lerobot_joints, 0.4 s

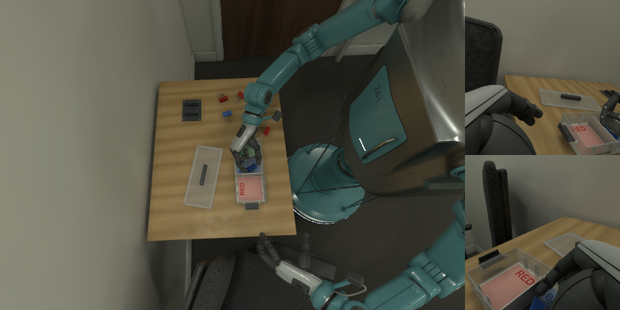R joints 41 19 -53 94 58 -47 32, 455 69 32, -33 62 -71, 88 47 0, 21, tips 16 21 125, 15 70 126, 6 44 68. L joints -9 23 32 118 84 -77 9, 378 289 92, 1 -82 -57, -100 -1 0, 96, tips 15 12 123, 21 -106 124, 4 -106 125. Torso joints 264. Base. Camera 508 278 737, 1 -33 -94, -100 2 -1
{"right_j1.pos": 40.7, "right_j2.pos": 19.3, "right_j3.pos": -52.9, "right_j4.pos": 94.2, "right_j5.pos": 58.5, "right_j6.pos": -46.6, "right_j7.pos": 31.6, "right_grip.pos": 21, "right_thumb_x.pos": 15.8, "right_thumb_y.pos": 21.0, "right_thumb_z.pos": 124.6, "right_index_x.pos": 15.2, "right_index_y.pos": 69.6, "right_index_z.pos": 125.7, "right_middle_x.pos": 6.4, "right_middle_y.pos": 43.6, "right_middle_z.pos": 67.8, "left_j1.pos": -8.9, "left_j2.pos": 22.7, "left_j3.pos": 32.0, "left_j4.pos": 118.5, "left_j5.pos": 84.2, "left_j6.pos": -76.9, "left_j7.pos": 9.4, "left_grip.pos": 100, "left_thumb_x.pos": 15.1, "left_thumb_y.pos": 11.9, "left_thumb_z.pos": 123.1, "left_index_x.pos": 21.2, "left_index_y.pos": -105.6, "left_index_z.pos": 124.3, "left_middle_x.pos": 4.1, "left_middle_y.pos": -106.2, "left_middle_z.pos": 125.3, "t1.pos": 264.1, "forward.pos": 0.0, "left.pos": 0.0, "turn_left.pos": 0.0}

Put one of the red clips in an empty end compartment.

{"right_j1.pos": 40.8, "right_j2.pos": 19.3, "right_j3.pos": -52.9, "right_j4.pos": 94.5, "right_j5.pos": 58.3, "right_j6.pos": -46.9, "right_j7.pos": 32.1, "right_grip.pos": 26, "right_thumb_x.pos": 15.8, "right_thumb_y.pos": 19.0, "right_thumb_z.pos": 124.6, "right_index_x.pos": 15.2, "right_index_y.pos": 73.6, "right_index_z.pos": 125.6, "right_middle_x.pos": 6.4, "right_middle_y.pos": 43.6, "right_middle_z.pos": 71.8, "left_j1.pos": -8.9, "left_j2.pos": 22.7, "left_j3.pos": 32.0, "left_j4.pos": 118.5, "left_j5.pos": 84.2, "left_j6.pos": -76.9, "left_j7.pos": 9.3, "left_grip.pos": 100, "left_thumb_x.pos": 15.1, "left_thumb_y.pos": 11.9, "left_thumb_z.pos": 123.1, "left_index_x.pos": 21.2, "left_index_y.pos": -105.6, "left_index_z.pos": 124.3, "left_middle_x.pos": 4.1, "left_middle_y.pos": -106.1, "left_middle_z.pos": 125.3, "t1.pos": 264.1, "forward.pos": -0.3, "left.pos": 0.2, "turn_left.pos": 0.0}
